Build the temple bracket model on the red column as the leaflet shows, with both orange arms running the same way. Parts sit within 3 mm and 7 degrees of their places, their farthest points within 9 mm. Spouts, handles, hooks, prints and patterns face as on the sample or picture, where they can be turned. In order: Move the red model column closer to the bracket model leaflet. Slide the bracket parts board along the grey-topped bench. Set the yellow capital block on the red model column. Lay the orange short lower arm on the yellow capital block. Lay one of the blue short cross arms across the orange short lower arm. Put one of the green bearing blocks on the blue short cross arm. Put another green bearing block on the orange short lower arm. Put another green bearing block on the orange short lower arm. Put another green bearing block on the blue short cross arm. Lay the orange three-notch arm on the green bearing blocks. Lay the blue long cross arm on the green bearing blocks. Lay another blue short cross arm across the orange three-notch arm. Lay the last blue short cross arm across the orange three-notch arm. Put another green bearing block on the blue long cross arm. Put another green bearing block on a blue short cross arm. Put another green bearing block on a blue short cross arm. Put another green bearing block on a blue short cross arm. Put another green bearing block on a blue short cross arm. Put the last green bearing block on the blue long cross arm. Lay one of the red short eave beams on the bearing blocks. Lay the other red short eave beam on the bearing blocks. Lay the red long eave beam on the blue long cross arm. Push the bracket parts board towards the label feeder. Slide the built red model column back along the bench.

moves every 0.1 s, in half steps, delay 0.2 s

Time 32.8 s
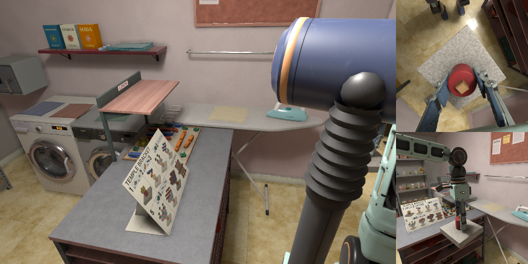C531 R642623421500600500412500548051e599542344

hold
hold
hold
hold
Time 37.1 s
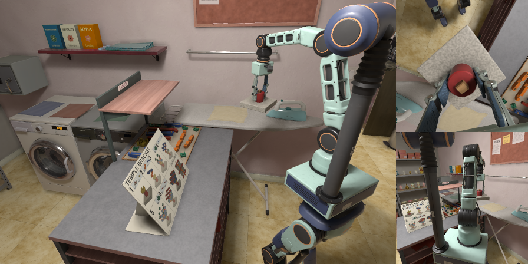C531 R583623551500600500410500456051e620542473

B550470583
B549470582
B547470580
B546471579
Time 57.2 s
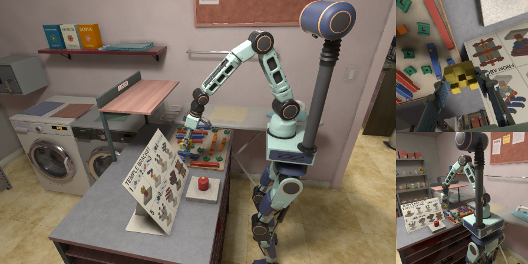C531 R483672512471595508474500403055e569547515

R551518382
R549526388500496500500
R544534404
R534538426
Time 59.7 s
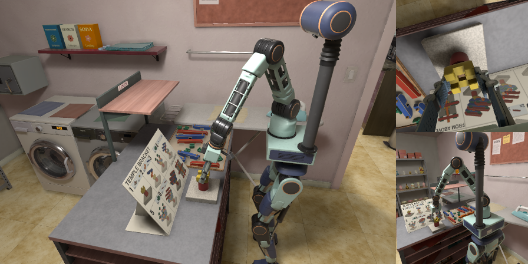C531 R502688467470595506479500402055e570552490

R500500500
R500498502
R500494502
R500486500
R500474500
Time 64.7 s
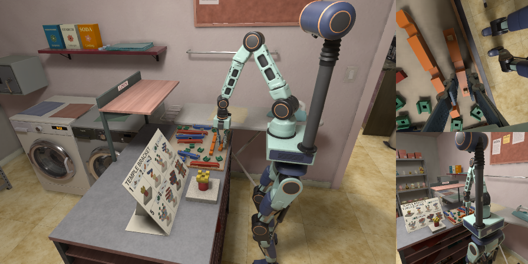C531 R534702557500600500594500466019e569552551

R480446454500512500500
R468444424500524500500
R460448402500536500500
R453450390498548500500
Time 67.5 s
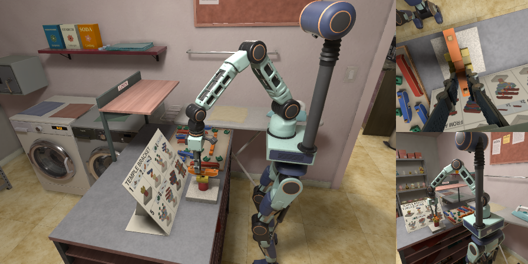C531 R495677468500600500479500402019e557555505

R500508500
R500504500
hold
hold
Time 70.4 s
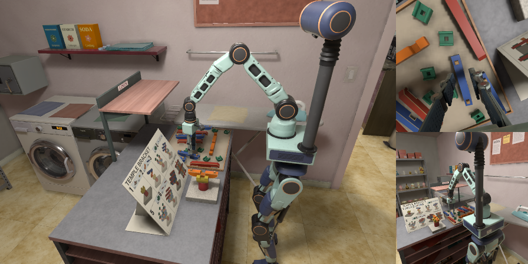C531 R488695534500600499456500410034e548561532

R500500500
R500502500
R500506500
R500514502
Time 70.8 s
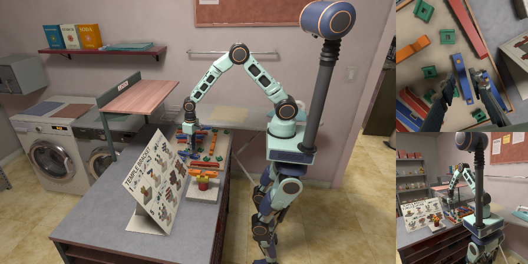C531 R488696536500600500456500410034e548561532

R498522502
R498528502500502500500
R500526500
R500520500
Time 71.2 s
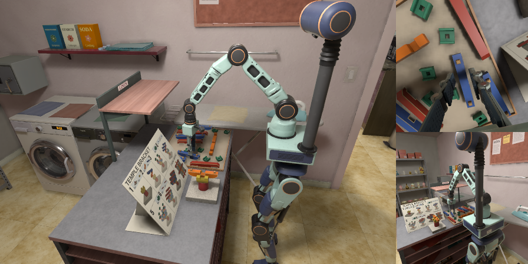C531 R487699536500600500456500410034e546563532

R502512500
R500508500
hold
hold
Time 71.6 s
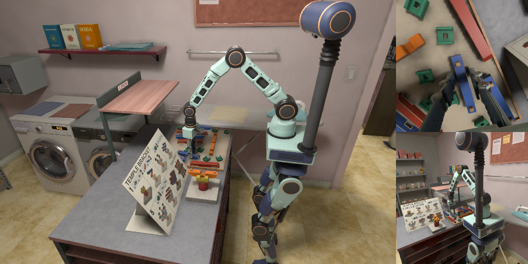C531 R488703536500600500455500411034e544565532

hold
R500498500500500502476
hold
R500500500
hold
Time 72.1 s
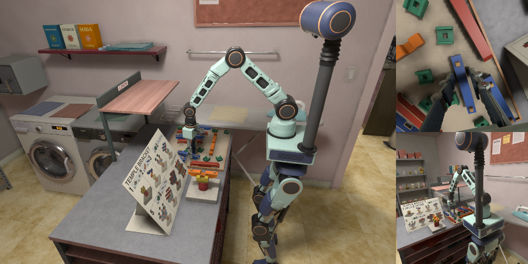C531 R487703536500600500455500411034e544565532

hold
hold
hold
hold
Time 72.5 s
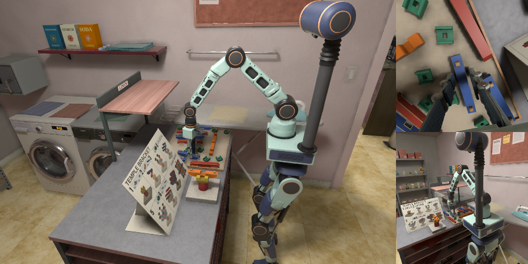C531 R487703536499600500455500411028e544565532

hold
hold
R500498500
R500488500
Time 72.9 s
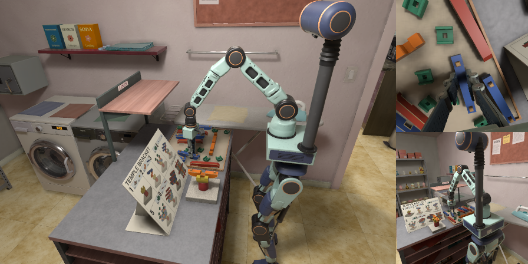C531 R487703536499600500455500411019e544565532

R500472500500498500500
R502448500500494500500
R502422498500488498500
R504400492500470498500
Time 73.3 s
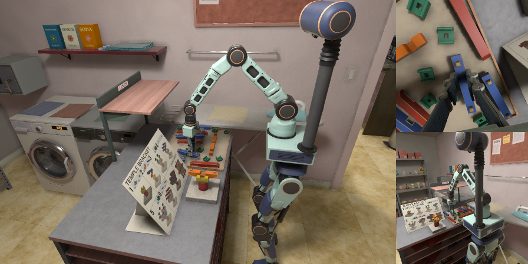C531 R487699536499600500456500410019e546564532

R504386484500450500500
R508384474502438500500
R510392460502432498500
R514414440500432498500
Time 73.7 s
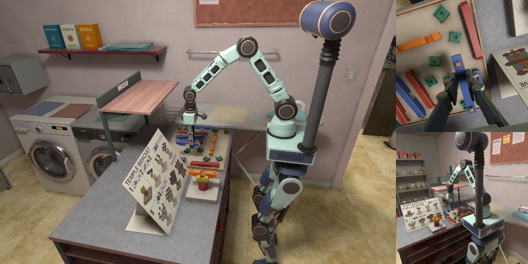C531 R488680534499600500476500403019e557554532

R518438424500434498500
R524472408500434500500
R525498394500432500500
R527516388500430498500
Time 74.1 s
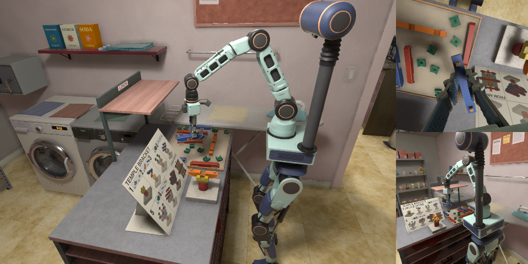C531 R491661522500600500526500403019e568547529

R525522388500430498500e486508486
R525524390498432500500
R525526394498434500500
R524524404498440500500
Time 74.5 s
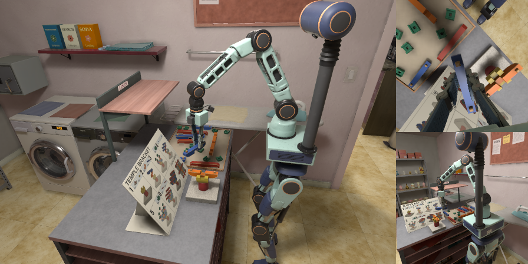C531 R497663496500600501576500435019e567547524

R520522418498448500500
R514514442498462500500
R510508466500478500500
R504504486500490500500
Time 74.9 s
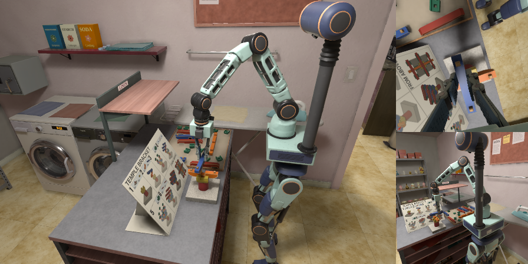C531 R502668476500600501596500472019e562550520

hold
R500500500498500500500
hold
R500500500
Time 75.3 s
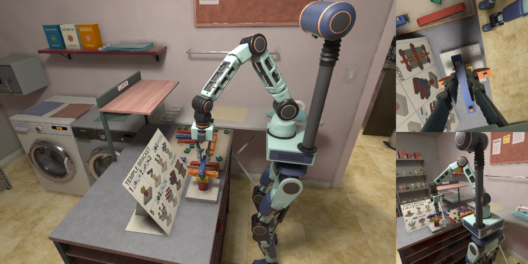C531 R503669473500600501598500479019e561551518

R500510500500500498500
R500520500498500496500
R498524500
R498522500
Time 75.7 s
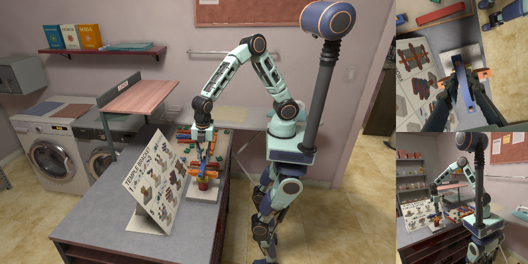C531 R503671473501600500598499479019e560552519

R500520498
R500522500
R500526500
R500528500
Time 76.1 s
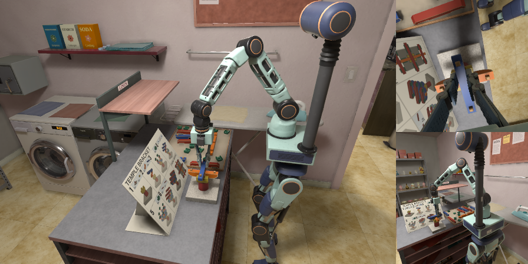C531 R503675473502600499598498479019e557554519

R500526500
R500530500
hold
R500510500
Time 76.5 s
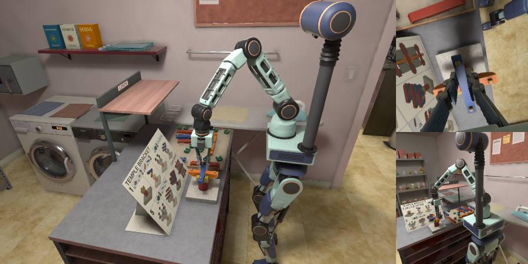C531 R503680473502600499598498479019e555555518

hold
hold
R500506500500500500527
R500500500
R500498500
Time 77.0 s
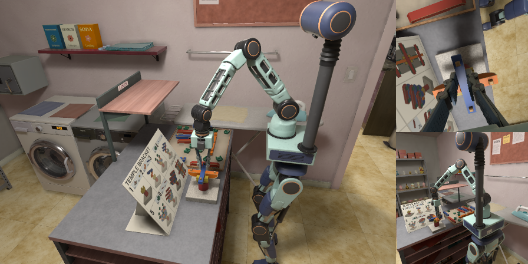C531 R503680473502600499598498479019e554556518

R500494498
R500486500
R500476502500502500500
R502462510
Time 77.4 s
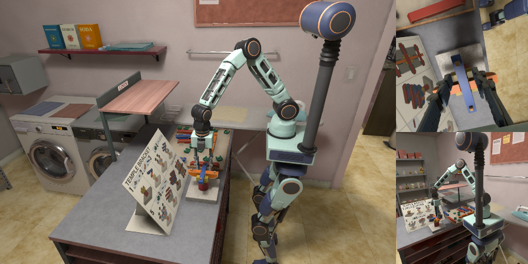C531 R503680473502600499598498479046e555555518

R502454520502504500500
R504466544502508500500
R506490568500514500500
R508518590500520500500
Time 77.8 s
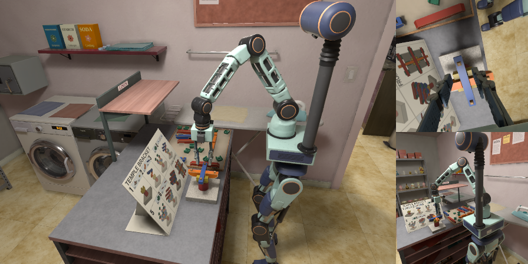C531 R503672475502600500597498477046e559552519

R510538604500524500500
R511552612500528500500
R511560612502530500500
R511564608502530502500
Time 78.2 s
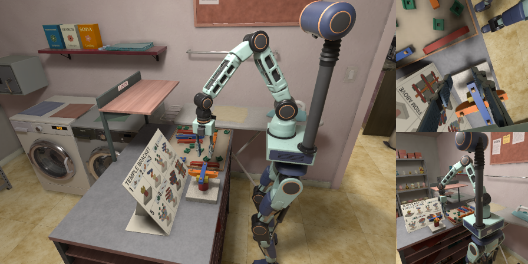C531 R505676496501600499592499462046e565549526

R508562602502528502500
R508556590502524500500
R506546570502520500500
R504532546502512502500
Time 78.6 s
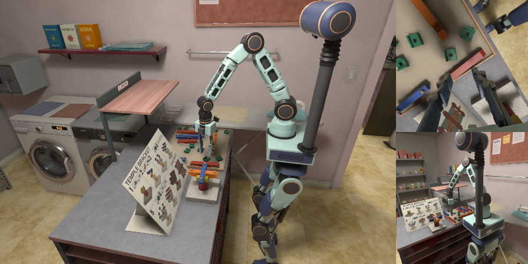C531 R507689519500600499582499442046e562551533

R502520526500508502500
R502508512
R500502504
hold
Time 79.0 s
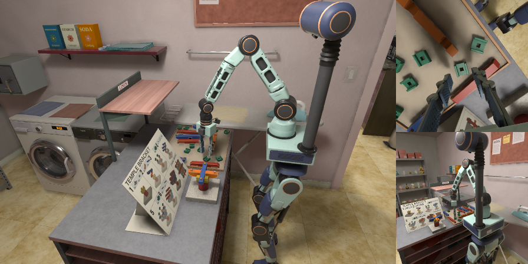C531 R508696528500600499576500435046e559554537

hold
R500508498
R502520498
R502532498
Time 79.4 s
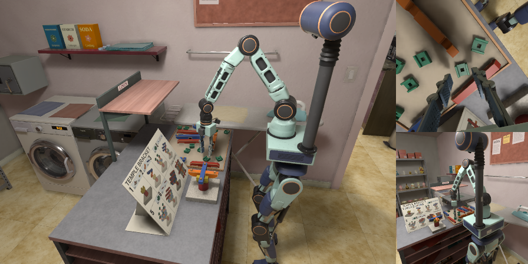C531 R508696528500600500576500435046e559554537

R500538500
R500536500
R500528500
R500516500
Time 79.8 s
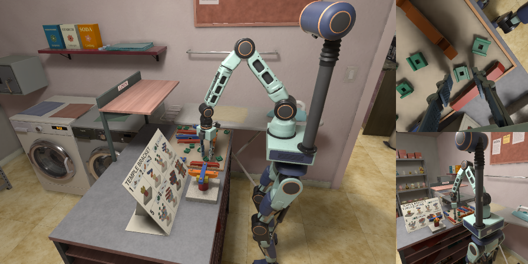C531 R509703528500600500576500435046e555557537

R500510500
hold
hold
hold
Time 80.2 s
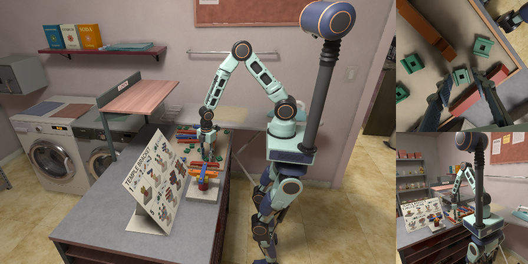C531 R509706528500600500576500435046e552560537

R500500500502500500476
hold
R500500500500500500500
hold
R500500500
